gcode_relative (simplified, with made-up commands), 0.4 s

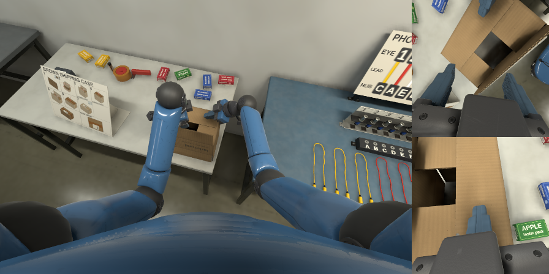R 609 -7 1002, 24 68 -69, 97 -19 15, 0. L 522 91 1134, 37 -2 -93, -91 -23 -36, 80. Base. Head 0 61. Camera 92 1 1738, 48 0 -88, 0 -100 0

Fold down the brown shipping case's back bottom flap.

T2 G91 G1 X-16.8 Y1.4 Z-2.0 A5.3 B0.1 C-20.8 S79.7
